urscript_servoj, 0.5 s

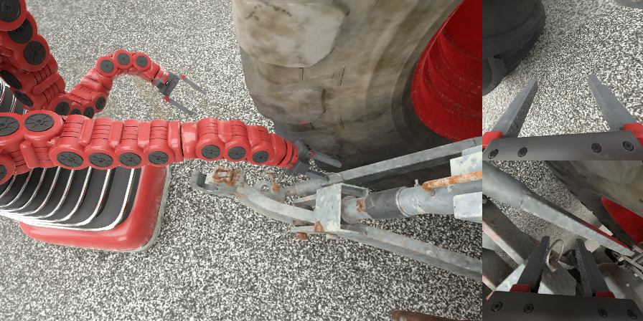R joints -51 22 20 4 -4 -10 80, 862 9 549, 84 -1 -54, 45 57 68, 40. L joints 73 -6 2 28 59 -31 64, 414 313 360, 78 -23 -58, -54 -72 -43, 80. Torso joints 327. Camera 686 -284 1324, -8 36 -93, 99 10 -5
servoj([-0.8889, 0.3753, 0.3564, 0.0638, -0.0764, -0.1751, 1.3901]) # right
rq_move(127) # right
servoj([1.2754, -0.1002, 0.0365, 0.4942, 1.0243, -0.5338, 1.1133]) # left
rq_move(0) # left
set_torso([0.327])

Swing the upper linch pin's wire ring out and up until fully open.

servoj([-0.9153, 0.3584, 0.3941, 0.1128, 0.0965, -0.2268, 1.2531]) # right
rq_move(128) # right
